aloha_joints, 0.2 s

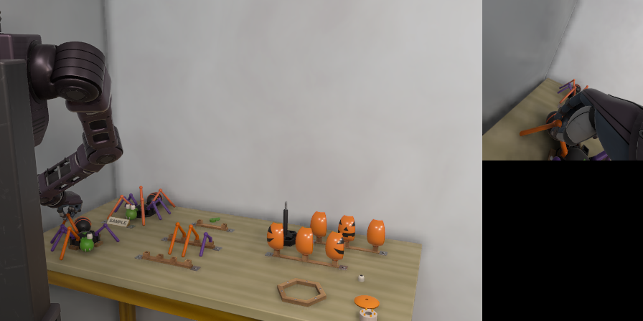R joints 53 1 -107 59 2 -71 136, 554 43 79, 38 13 -92, 81 -51 27, 9, tips 13 27 105, 20 50 106, 5 48 105, -8 36 47, -18 35 43. Torso joints 840. Base. Camera -887 -440 611, 97 -4 -24, -4 -100 0
[0.922, 0.011, -1.869, 1.035, 0.033, -1.235, 2.379, 0.12, 0.013, 0.027, 0.105, 0.020, 0.050, 0.106, 0.005, 0.048, 0.105, -0.008, 0.036, 0.047, -0.018, 0.035, 0.043, 0.840, 0.000, 0.000, 0.000]

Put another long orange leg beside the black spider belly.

[0.922, 0.012, -1.869, 1.034, 0.033, -1.233, 2.380, 0.37, 0.012, 0.018, 0.104, 0.020, 0.060, 0.105, 0.005, 0.060, 0.105, -0.008, 0.035, 0.050, -0.018, 0.034, 0.045, 0.840, 0.000, 0.000, 0.000]
